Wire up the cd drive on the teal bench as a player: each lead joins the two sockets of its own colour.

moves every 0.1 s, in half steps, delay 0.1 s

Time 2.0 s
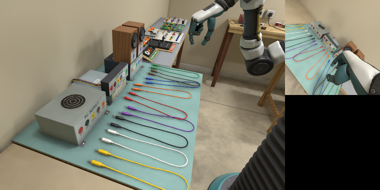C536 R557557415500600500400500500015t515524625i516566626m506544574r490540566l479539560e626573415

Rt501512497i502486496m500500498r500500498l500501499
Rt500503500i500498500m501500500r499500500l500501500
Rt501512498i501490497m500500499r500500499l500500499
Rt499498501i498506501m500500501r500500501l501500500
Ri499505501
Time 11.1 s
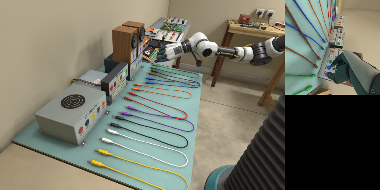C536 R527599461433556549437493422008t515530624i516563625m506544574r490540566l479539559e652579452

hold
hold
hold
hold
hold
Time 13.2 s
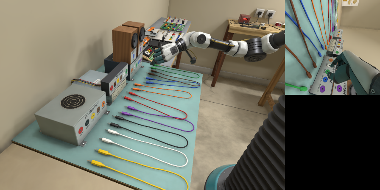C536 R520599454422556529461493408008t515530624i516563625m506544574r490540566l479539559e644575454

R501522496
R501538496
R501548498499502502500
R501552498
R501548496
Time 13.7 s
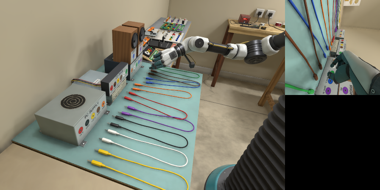C536 R519607454422556529461493408008t515530624i516563625m506544574r490540566l479539559e644577451

R503536497
R503522497
R503508499
hold
R501500498t503499501
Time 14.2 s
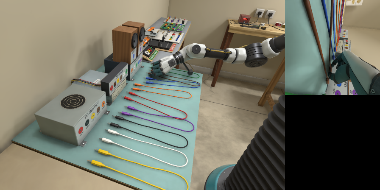C536 R519616453422555529460493409008t513531624i516563625m506544574r490540566l479539559e643580448

hold
Rt503504501i500497501
Rt502505500
Rt502506500i500495500
Rt503507500i501493500
Ri501493500
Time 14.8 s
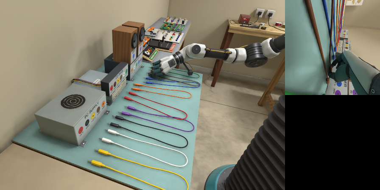C536 R519616453422555529460493409003t512534625i515560626m506544574r490540566l479539559e643580448

Rt503503499i501496499
Rt503508497i502491496m500500499r500500499
Rt503514495i502486494m500500497r500500497l500500497
Rt503518494i503482493
Rt503517494m500500497r500500497
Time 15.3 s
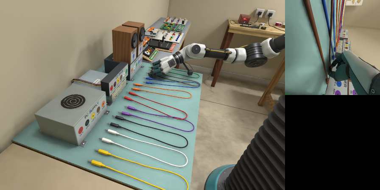C536 R519616453422555529460492408000t513536624i516558626m506544573r490540565l479539558e643580448

Rm500500497r500500497l501501498
Rm500500497l501501498
Rm500500497r500500497l500501498
hold
R503498499m500500497r500501497l500500498
R503484499
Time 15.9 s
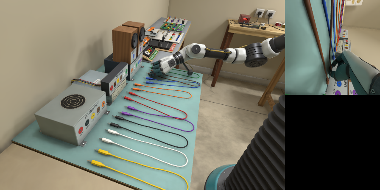C536 R519616453422555529460492409000t513537624i516558626m507544568r490540560l479541554e643580448

R503468497m500500497r500501498l500501498
R499458483502498501500t503513496i503485495m500500497r500501498l500501498
R496464463502494501500t503508498i502490497
R490476434500486500500t502507498i501491497m500501499r499501499
R487488411500478500500r499501500
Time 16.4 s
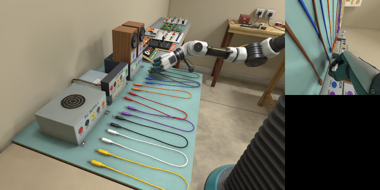C536 R519610450422555528462493408000t513537624i517558626m507544563r490542556l478542551e643579448

R483494398500472500500m500500501l500500501
R481496393500468500500i501492497
R481496393500468500500t502510497i502491497
R482498391500472500500t502509497i502492497
R484508402500482500500
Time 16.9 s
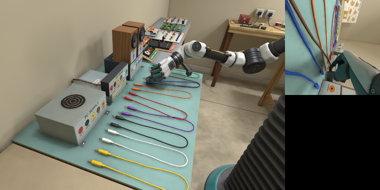C536 R514609424417555508485493401000t514536625i516557626m507545564r490542557l478542552e635583436

R486518415
R494526448
R497528476
R502520494r500500501
R503506499
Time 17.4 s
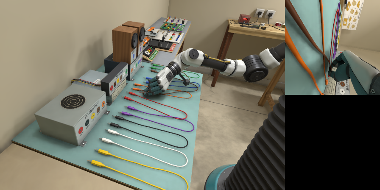C536 R511615406417556502493493400000t514536624i517558626m507545564r490542557l478542552e630585423

R503500499
Ri501491497
Rt502510497i501489497r500500499
Rt502512496i501488496m500500499l501500499
Rt502514495i502486495r500501499
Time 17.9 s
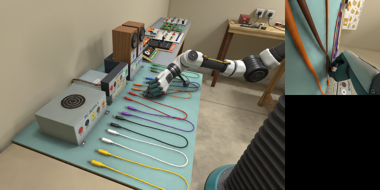C536 R511615406417555502493493400000t514536624i516557626m507545564r490542557l478542552e630585423

Rt502511497i502489496
Rt501503499i501496499r500500501l500500501
Rt500499500i500501500m500500501r500499501
Rt501497500i500504500
Rt501496500i500506500
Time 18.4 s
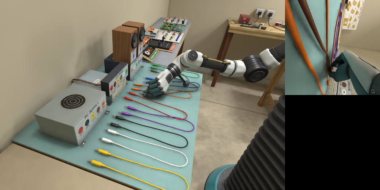C536 R511616406417555502493493400001t513535624i516558626m507545563r490542557l478542552e630585423

Rt501495500i499507500m500501503r500500502l500499502
Rt502495500i499506500m500501504r500500504l501498505
Rt503496500m500499507r500499503l500499503
Ri500499500m500499504r500500502l500500503
Rt504497501r500500502l500500502
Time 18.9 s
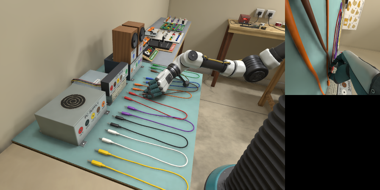C536 R511616406417555502493493400010t513530624i515565625m507545569r490542561l478540556e630585422

R503496499t504497501m499500502r500500502
R503484499r500500502l501500501
R502470501t505497501m500500502r500500502l501500501
R503456511t502500500m500500502
R506450525500504500500t499502500r500499501l500499501
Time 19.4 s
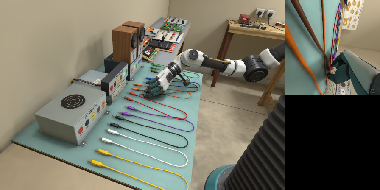C536 R511613406417556502493493400011t517527625i515564626m506544572r490542564l479540558e630585423

R515460551500510500500t498503500r500499501
R520474572500518500500t498502500
R522482585499524502500r500499501
R524482594499530502500
R523482596500532500500
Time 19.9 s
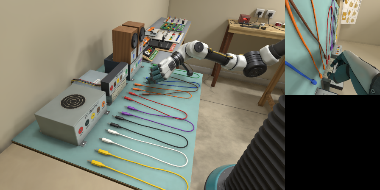C536 R514605421418556511482493402009t515530625i515564626m506544574r490540566l478539559e636584434

R524482594500532500500
R524482594500528500500
R524482594502522501500
R521482589
R519484576
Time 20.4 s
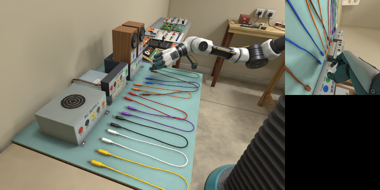C536 R520602448423556532457493410009t515530625i515564626m506544574r490540566l478539559e645580448

R516488560
R512490540
R506494519
R503496505
hold
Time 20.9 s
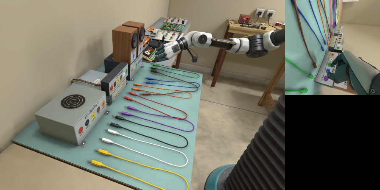C536 R523599462424556533456493410009t515530625i515564626m506544574r490540566l478539559e648572459

hold
hold
R503506497
R503520497
R501538496
R501548498
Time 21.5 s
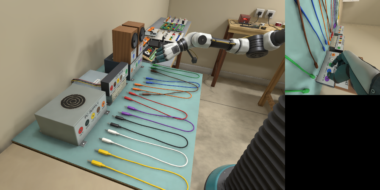C536 R523602462424556533456493410009t515530625i515564626m506544574r490540566l478539559e648573459

R501550496
R501546498
R501534496
R503520497
R503508497
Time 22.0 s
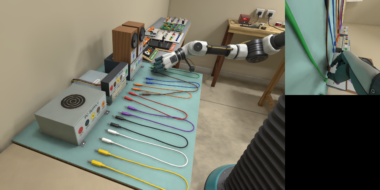C536 R523615462424556533456493410009t515530625i515564626m506544574r490540566l478539559e647577454

R503502499
hold
Rt503500500
Rt503505500i500495500
Rt502505500
Rt502505500i500494500
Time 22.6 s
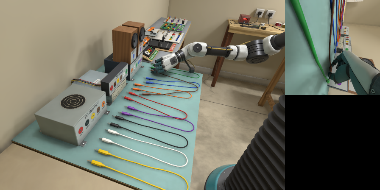C536 R523616462423555533456493410007t513531624i515563626m506544574r490540566l478539559e647577453

Rt503506500i501494500
Rt502505500i501493500
Rt502503499i501495498
Rt503509497i502490496m500500499r500501498l501500499
Rt503515495i503485494m500500497r500500497l501500497
